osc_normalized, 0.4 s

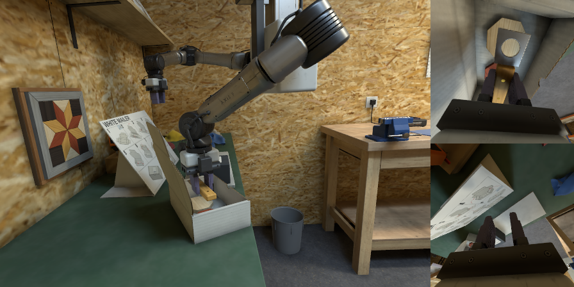R 552 -150 306, 0 0 -100, -67 -74 0, 30. L 449 413 85, -1 0 -100, -98 -21 1, 27. Base. Camera 528 1013 343, -20 -95 -22, -98 21 -6

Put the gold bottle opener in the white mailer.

[0.000, 0.000, 0.000, 0.000, 0.000, 0.000, 0.37, -0.001, 0.002, -0.281, 0.000, 0.000, 0.000, 1.00, 0.000, 0.000, 0.000]
